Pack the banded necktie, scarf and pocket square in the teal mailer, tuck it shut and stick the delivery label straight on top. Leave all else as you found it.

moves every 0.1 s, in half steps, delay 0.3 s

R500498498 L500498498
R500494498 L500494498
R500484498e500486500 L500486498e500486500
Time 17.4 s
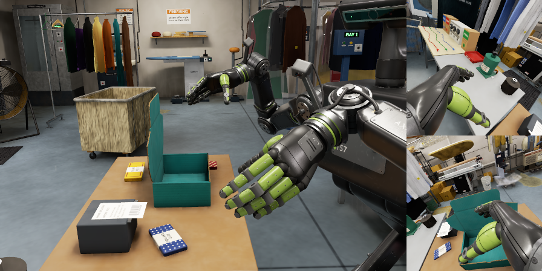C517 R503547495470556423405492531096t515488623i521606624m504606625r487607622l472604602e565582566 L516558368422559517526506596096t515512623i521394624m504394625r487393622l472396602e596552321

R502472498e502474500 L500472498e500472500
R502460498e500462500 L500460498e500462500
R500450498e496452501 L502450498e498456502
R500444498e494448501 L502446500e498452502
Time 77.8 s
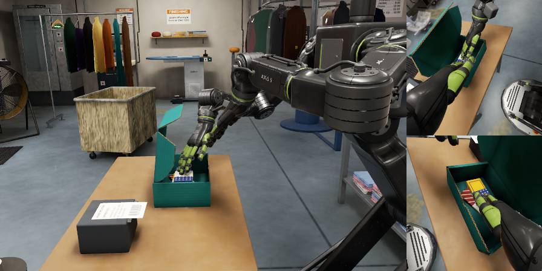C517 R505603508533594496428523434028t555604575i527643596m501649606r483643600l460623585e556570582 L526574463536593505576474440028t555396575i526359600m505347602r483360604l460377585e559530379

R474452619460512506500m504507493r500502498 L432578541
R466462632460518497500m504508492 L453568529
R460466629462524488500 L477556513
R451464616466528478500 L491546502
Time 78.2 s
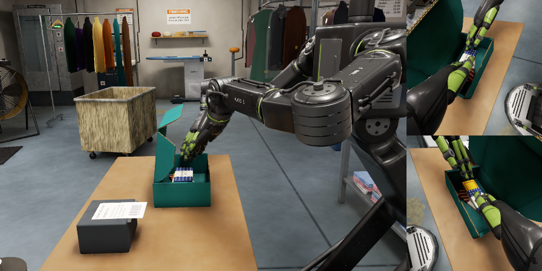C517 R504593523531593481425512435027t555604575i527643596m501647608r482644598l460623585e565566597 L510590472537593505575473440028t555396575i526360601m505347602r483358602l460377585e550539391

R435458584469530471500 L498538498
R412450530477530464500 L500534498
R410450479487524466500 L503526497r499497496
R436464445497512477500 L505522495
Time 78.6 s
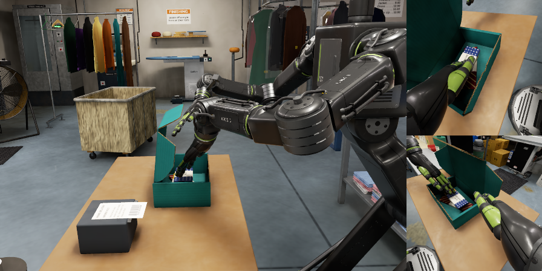C517 R494586548534580451415505448030t555604575i527643596m504653602r482645597l460623585e568562603 L505602475537593505575473440028t555396575i527360601m505347602r483358602l460377585e549544395

R467482436501504486500 Lr497499497
R489494447 L506514499m498502503r497499498
R499498465 Lr497499498
Lm498504504r497499497
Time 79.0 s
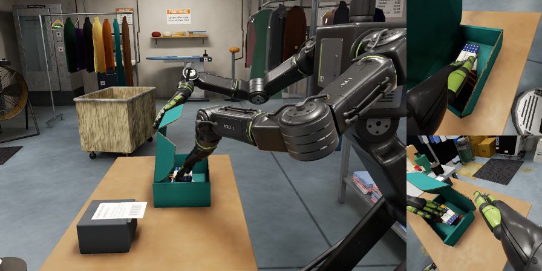C517 R479577542542567439411519459030t555604575i527644596m504653602r482645597l460623585e552557593 L504605475532594507577478440029t555396575i527360601m505345600r484355598l460377585e550545394

Lm499503504r497500497
Lm499504505
Lm499505506r498502500
Lm498505506r498501500
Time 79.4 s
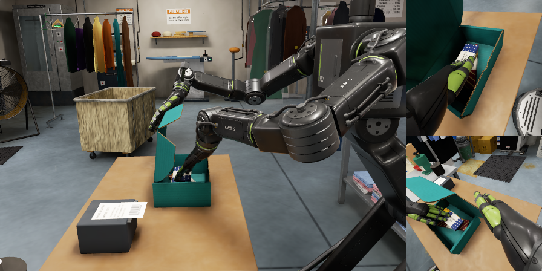C517 R478576536543567440411521460030t555604575i527644596m504653602r482645597l460623585e551557591 L504605475532595507577479440030t555396575i527360601m504344599r483355598l460377585e550545394

R502498498 Lm497505506
Lm497506507r498501501
R510500500 Lm496506507
R528502504 Lm496507507r498501502
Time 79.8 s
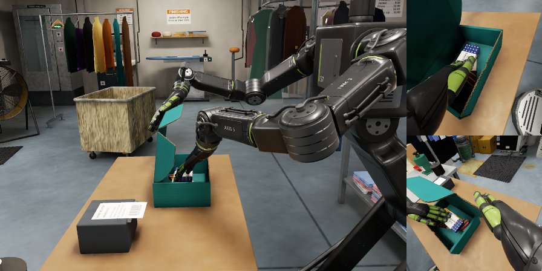C517 R478576536543567440411520460030t555604575i527644596m504653602r482645597l460623585e551558591 L505605475532594507577478440029t555396575i527359601m506344599r482354595l460377585e550545394

R546504506 Lm496507508
R556506506 Lm495508508r498502503
R559510500 Lr499502503
R561512493 Li500501500m495508508
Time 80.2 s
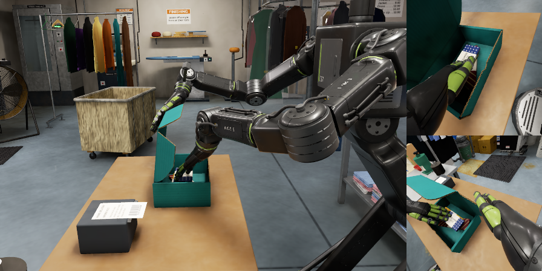C517 R482577537543567440411520460030t555604575i527644596m504653602r482645597l460623585e556560594 L504605475532594507576478439029t555396575i527359601m506345600r482354595l460377585e550545394

R559512482 Li500497496m495508508
R557514473i500499501 Lm495508509r500500501
R547510461502498498500i501499502 Lr500501501
R535504450i502498503m501500500 Lr500502503
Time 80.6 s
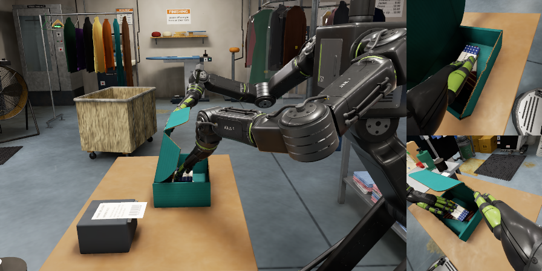C517 R494579537542567439410520460030t555604575i526644596m504653602r482645597l460623585e566564600 L504605475532594507577479439028t555396575i526361602m505346601r481355596l460377585e550545395

R520498443
R508498444i504494508 Lr501502503
R501496459i504494508m500499501 Li500501500
R501498476i505493509 Li500497496
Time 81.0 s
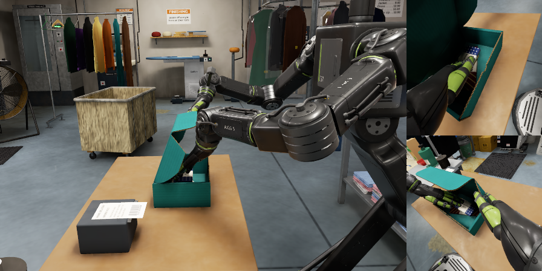C517 R503581530541568439410520462032t555604575i523648591m504654601r482645597l460623585e570566600 L504605475532595507577479440028t555396575i526359601m504347602r481355597l460377585e550545394

R500498498i505494506
R506500520i505497502
R520506541503496507500i504499500 L507504495
R539516555509492514500i503501498 L507488495i500501500r501502502e489484504
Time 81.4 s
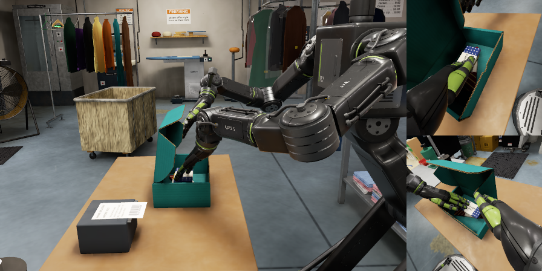C517 R503580523542568440411521461029t555604575i525642599m504653602r482645597l460623585e568567598 L504605475532595507577479439028t555396575i526361602m505347602r482355597l460377585e550545394

R552526554516488520500 L513470488496500491500i501497496
R553530540519486525500i500502498 L524454474497502495500m497506505
R543528528519484527500i497503498 L530442455501508504500m501499499r500499499
R526524522518484528500i497503498 L532434435505514513500m503494494r499498498
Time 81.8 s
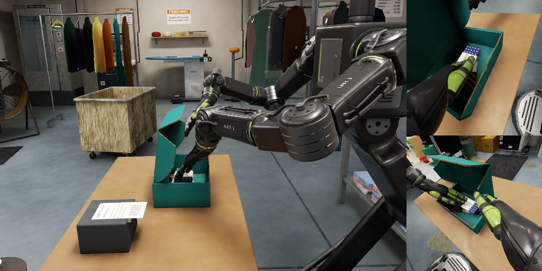C517 R508583533540573444411517458028t555604575i530640600m504653602r482645597l460623585e577565606 L505603475534594506576477440026t555396575i526361602m502350606r483357599l460377585e550543393

R503520525518486530500 L531432423508520520500m504493493
R478512534516486530500i499501499 L525434421509522524500i500501500
R457504540514488530500i500501498 L518436426511522525500i500497496
R435496545513488534500 L512432427513522527500i500497496
